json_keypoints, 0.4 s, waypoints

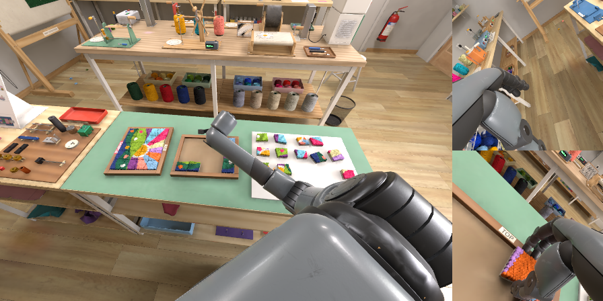R 610 -308 35, 0 0 -100, 88 -47 0, 48, tips 17 13 124, 26 79 125, 6 77 125, -14 43 57. L 483 477 308, 0 1 -100, -39 -92 0, 96, tips 17 13 122, 29 -106 123, 6 -107 125, -18 -107 121. Base. Head -31 50. Camera 116 -39 632, 54 -33 -77, -52 -85 0
{"right": {"points": [610.5, -307.5, 155.3, 580.1, -291.5, 35.4, 640.3, -323.5, 35.2], "thumb": [17.3, 13.2, 123.7], "index": [26.5, 79.0, 124.7], "middle": [5.6, 76.7, 124.7], "ring": [-13.5, 42.8, 56.6]}, "left": {"points": [483.8, 476.6, 428.3, 460.9, 423.9, 308.0, 505.8, 530.8, 308.6], "thumb": [16.9, 12.7, 121.9], "index": [29.1, -106.1, 123.5], "middle": [5.6, -107.0, 124.6], "ring": [-17.9, -106.5, 121.2]}, "base": [0.0, 0.0, 0.000], "head": [-0.546, 0.880]}

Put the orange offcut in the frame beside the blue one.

{"right": {"points": [610.4, -308.3, 155.1, 572.9, -288.5, 35.3, 647.1, -327.9, 35.0], "thumb": [17.2, 6.2, 123.7], "index": [27.5, 88.8, 124.7], "middle": [5.6, 89.5, 124.6], "ring": [-13.6, 41.7, 61.6]}, "left": {"points": [483.8, 476.3, 428.5, 460.9, 423.6, 308.2, 505.8, 530.6, 308.7], "ring": [-18.0, -107.0, 121.0]}, "base": [0.0, 0.0, -0.001]}
